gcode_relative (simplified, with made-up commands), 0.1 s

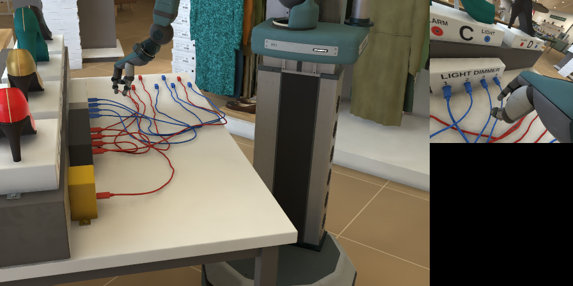R 182 -523 77, 34 -6 -94, -27 -96 -3, 10, tips 15 29 124, 15 65 125, 6 44 74. Base. Camera 1583 372 628, -85 -34 -41, -38 93 2

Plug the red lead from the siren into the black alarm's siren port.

G91 G1 X-10.3 Y-3.7 Z-0.4 A-1.1 B2.8 C2.6 S10.1
